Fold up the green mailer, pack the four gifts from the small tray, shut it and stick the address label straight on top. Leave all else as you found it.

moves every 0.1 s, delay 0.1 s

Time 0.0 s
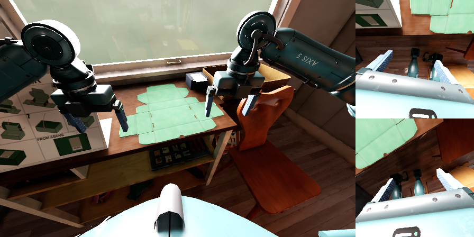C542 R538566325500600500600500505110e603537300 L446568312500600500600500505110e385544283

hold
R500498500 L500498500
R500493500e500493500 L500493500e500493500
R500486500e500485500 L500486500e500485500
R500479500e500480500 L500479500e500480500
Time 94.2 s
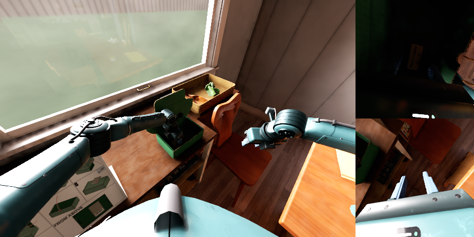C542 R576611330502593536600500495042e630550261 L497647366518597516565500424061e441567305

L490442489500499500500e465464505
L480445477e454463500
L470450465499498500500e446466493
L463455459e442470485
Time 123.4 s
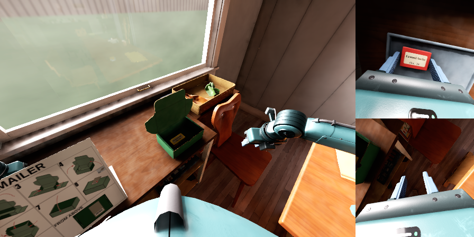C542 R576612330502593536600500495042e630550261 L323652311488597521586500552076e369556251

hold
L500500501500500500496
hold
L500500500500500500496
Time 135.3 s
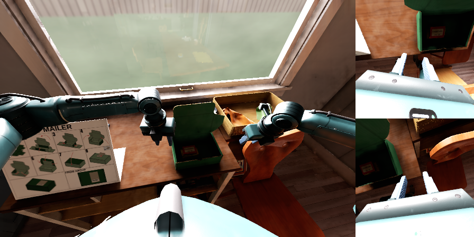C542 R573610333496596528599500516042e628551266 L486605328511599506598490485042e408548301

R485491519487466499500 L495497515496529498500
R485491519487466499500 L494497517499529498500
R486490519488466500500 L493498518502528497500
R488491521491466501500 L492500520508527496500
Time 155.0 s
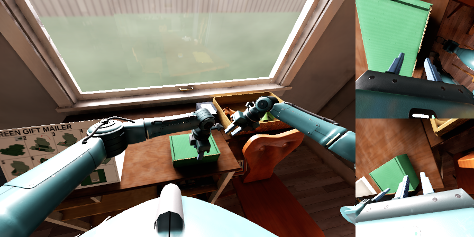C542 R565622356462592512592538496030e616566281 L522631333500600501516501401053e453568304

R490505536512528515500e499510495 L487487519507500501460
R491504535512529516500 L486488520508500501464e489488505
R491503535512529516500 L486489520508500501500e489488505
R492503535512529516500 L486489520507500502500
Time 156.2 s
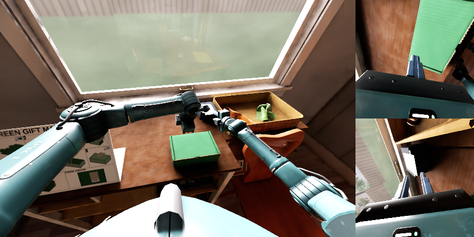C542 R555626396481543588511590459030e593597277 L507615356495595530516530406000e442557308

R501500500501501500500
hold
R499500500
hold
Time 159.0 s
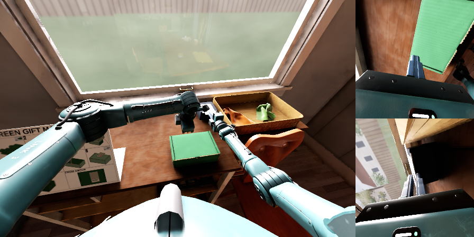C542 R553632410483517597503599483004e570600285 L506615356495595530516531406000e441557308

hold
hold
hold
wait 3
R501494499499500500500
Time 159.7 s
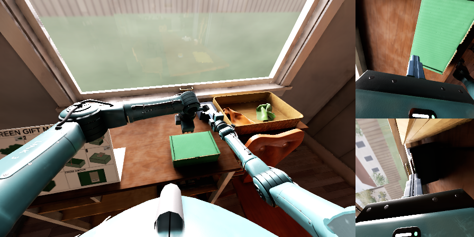C542 R553631410483517597503599483000e570600285 L506615356495595530516531406000e441557308

R502485498498500500500
R502477497
R500472497
R497468492e519500491
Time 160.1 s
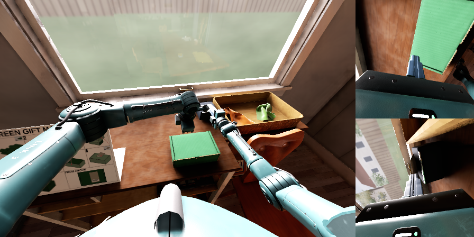C542 R554624409483519597503598481000e574601283 L506615356495595530516531406000e441557308

R493468482e520504484
R486480465e510516469
R481493450501500500500e499526455
R478500443e492527448
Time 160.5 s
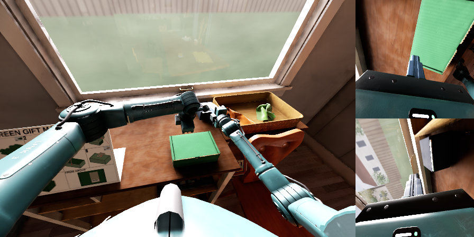C542 R549615398482519597503598481000e581604275 L506615356495595530516531406000e441557308

R478501442501501500500e488524447
R478501443501501500500e484520447
R478502443e482516446
R477502442e480511444
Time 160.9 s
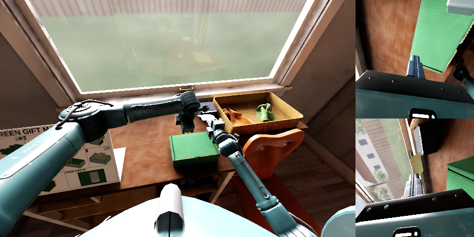C542 R540615373483518597503598482000e577614253 L506615356495595530516531406000e441557308

R477502442e477506443
R477502444501501500500e475502443
R479503449
R484509463
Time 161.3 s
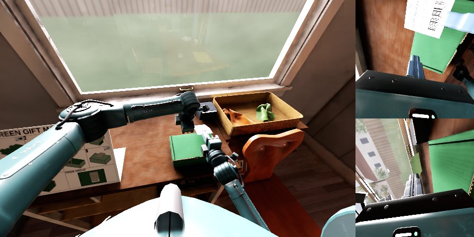C542 R531615351484518597503598483000e569617229 L506615356495595530516531406000e441557308

R491514479e487496475
R496512491e496498490
Re499499497
hold
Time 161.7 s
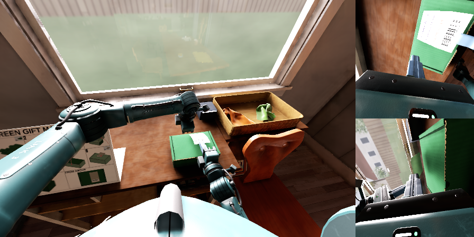C542 R527619340484517597503599483000e563615217 L506615356495595530516531406000e441557308

hold
hold
hold
hold
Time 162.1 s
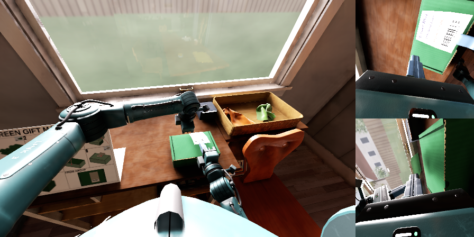C542 R527620340484517597503599483000e563615217 L506615356495595530516531406000e441557308

hold
Re512500506
Re521500510
Re523500511
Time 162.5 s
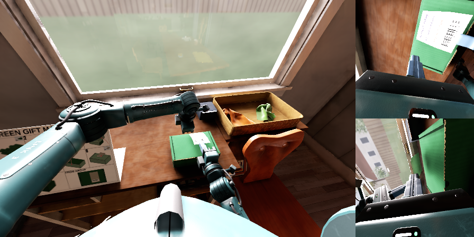C542 R527620340484517597503599483000e564615218 L506615356495595530516531406000e441557308

R499503499e515499507 L506503502
R496509496500499500500 L518509507
R495515494 L530515511500499500500
R497516494500499500500 L536518514
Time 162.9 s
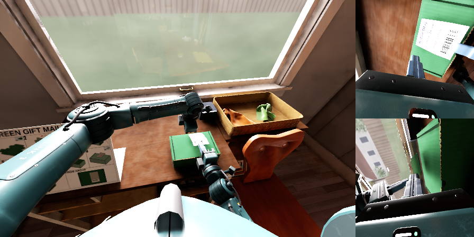C542 R526622339483517597503599483000e570615220 L511618358495595530516531406000e445558307

R499515494e496499493 L532522512
R500512495e497499494 L520528507501500500500
R500510496 L509527504
L502519502
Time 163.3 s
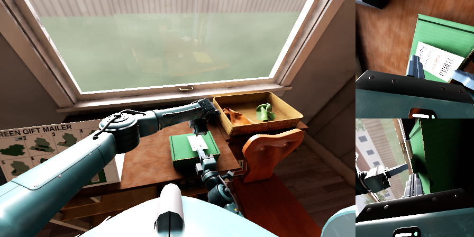C542 R525628337483517597503599483000e567615216 L522628362494595530517531406000e463562303

L500512500
R500500500 L500510500
L501510500
L500510500
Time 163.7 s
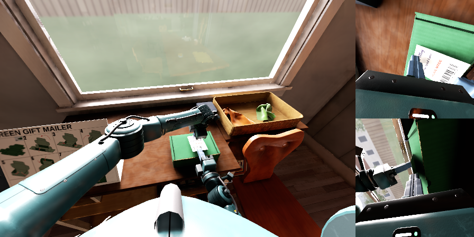C542 R525629337483517597503599483000e566615215 L522634362495595531517531406000e466565302

L500508500
hold
hold
hold
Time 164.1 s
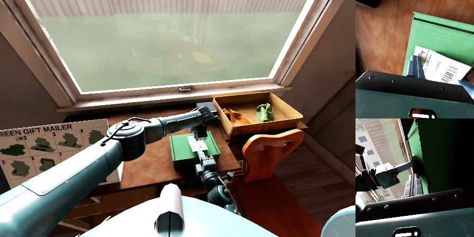C542 R525629337483517597503599483000e566615216 L523635362495595531516531406000e468566301

hold
Re510500504
Re517500508
R500499500500500500512
R500498500
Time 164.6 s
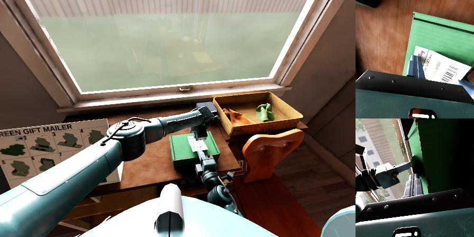C542 R525629337483517597503599483000e569615217 L523635362495595531516531406000e467566301

R501497495e499498494
R503497486e496495481
R511496481499500499540e506492479
R524492487497500499540
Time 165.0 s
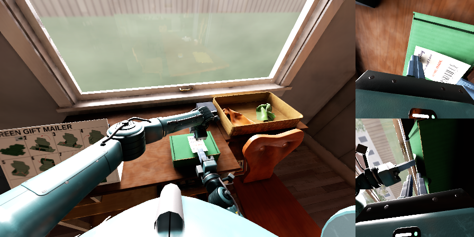C542 R526628334483517597503598483012e569614214 L523635362495595531516531406000e468566301

R536488495496500499539
R547485501494500499500e563481511
R552483503493500499500e568472515
R553482503493500499500e565465515
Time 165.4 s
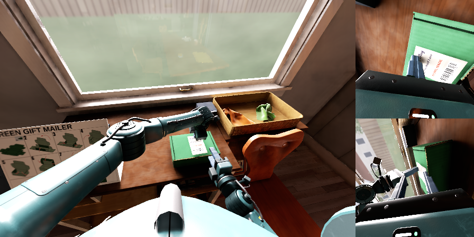C542 R540623330483524596504597477048e588608213 L523635362495595531516531406000e468566301

R548484503494501499500e554463511
R540487503495501499500e538469506
R527491503496501499500e520480500
R513496501e507492498
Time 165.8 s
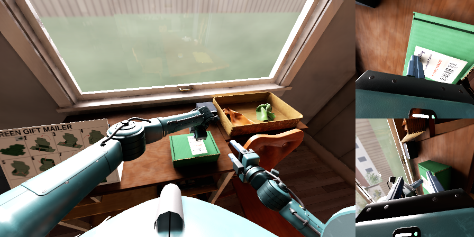C542 R559616331483533593506595468060e611593218 L523635362495595531516531406000e467566301

hold
R500501501500500500500
hold
hold
hold
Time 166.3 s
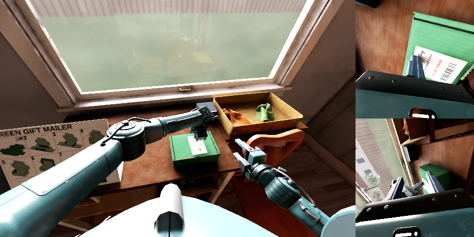C542 R562615331483534592506594466060e613591218 L523635362495595531516531406000e468566301

R501501501
hold
R501502501
hold
R500501501
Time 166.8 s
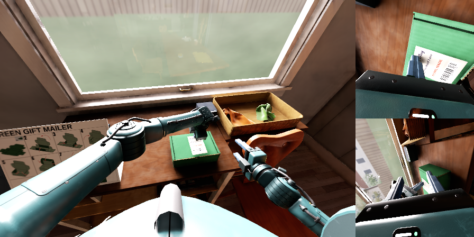C542 R563615332484534592506594466060e613591218 L523635362495595531516531406000e468566301

hold
L499505500499500500528
L499498497497500500500
L500490491495500499500
L503490481490500498500
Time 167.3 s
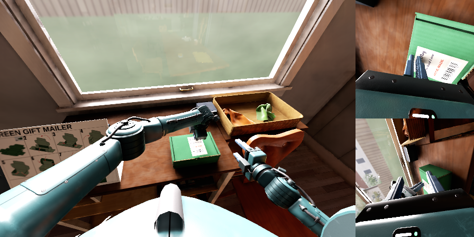C542 R562616331484535592506594466060e613591218 L523634361495596528516528406011e467566301

L504494474486499498500
L506500470483500498500e502498499
L506502471484500497500
L503505481489500498500
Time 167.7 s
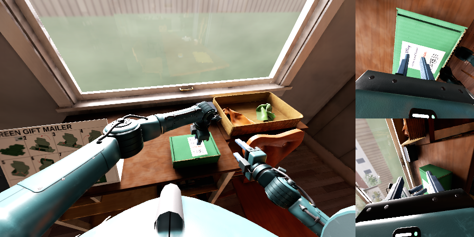C542 R562615331484534592506594466060e613591218 L525632350498600508517508402028e466565302

L501510490494500499500
L501512496
L500512499
L499508500
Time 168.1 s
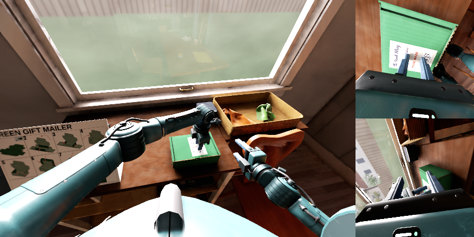C542 R562615331484534592506594466060e613591218 L526636346500600500518500402028e467567301

L499507501
hold
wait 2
L499495501499500500532
L498482500
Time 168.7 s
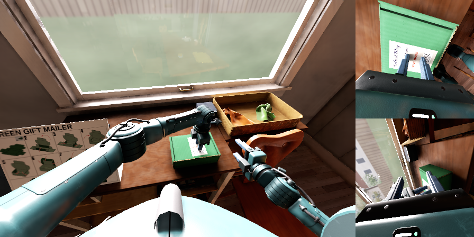C542 R563615332484534592506594466060e613591218 L526636346500600501517501402028e467567301

L492470497500500500500
L483467492502500500500
L469472486504500500500
L456479481505500501500e438495509
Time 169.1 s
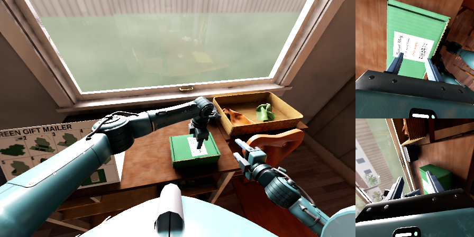C542 R562615331483534592506594466060e613591218 L522626344500600502517502402057e458564304

L450483478505500501500e437493504
L449484477505500501500
L451484478505500501500
L455485480505500501500
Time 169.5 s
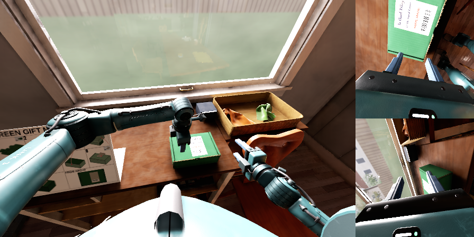C542 R563616331483534592506594466060e613591218 L500617335499599512517512402060e432562306

L463488484503500501500
L473491488502500501500
L485496493
L495499498
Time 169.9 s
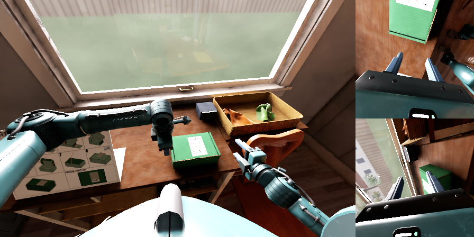C542 R563616331483534592506594466060e613591218 L487612329498599517517517403060e415560302

hold
hold
hold
hold
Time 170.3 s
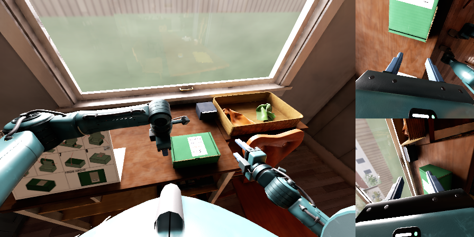C542 R562616331484534592506594466060e613591218 L485612328497599517517517403060e414560301

hold
hold
hold
hold
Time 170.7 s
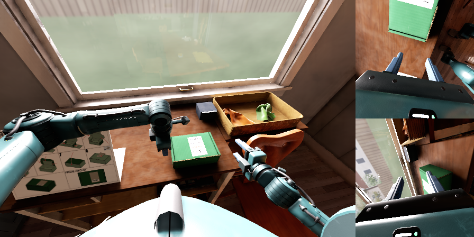C542 R562616331484534592506594466060e613591218 L485612328497599517517517403060e414560301

hold
hold
hold
hold
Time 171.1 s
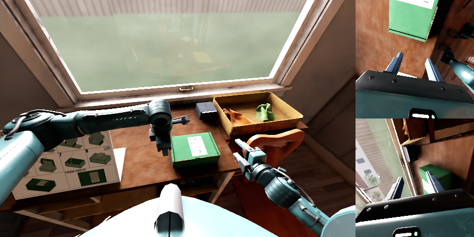C542 R562616331484534592506594466060e613591218 L485612328497599517517517403060e414560301

done
